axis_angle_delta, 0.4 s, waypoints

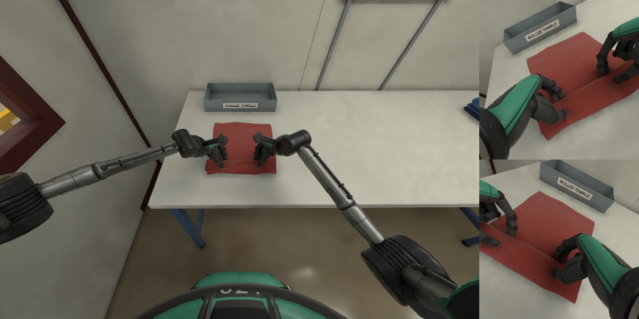R 539 -77 824, -8 30 -95, 100 7 -6, 22, tips 15 28 124, 24 66 125, 6 65 125, -10 40 66, -21 39 59. L 534 66 825, -7 -31 -95, -99 9 5, 23, tips 15 -28 125, 24 -66 125, 6 -66 125, -10 -40 66, -21 -39 59. Base. Head 0 46. Camera 114 0 1340, 64 0 -77, 0 -100 0

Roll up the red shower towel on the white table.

right position: 0.0 0.1 -0.2; gripper: 2.3; thumb: 0.0 0.0 0.0; index: 0.0 0.0 0.0; middle: 0.0 0.0 0.0; ring: 0.0 0.0 0.0; little: 0.0 -0.1 0.0
left position: -0.1 -0.1 -0.2; rotation: 0.71 0.02 0.70 0.7; gripper: 2.1; thumb: 0.0 -0.2 -0.1; index: 0.0 0.1 0.0; middle: 0.0 0.1 0.0; ring: 0.0 0.0 0.0; little: 0.1 0.0 -0.1
base: 0.0 0.0 0.0
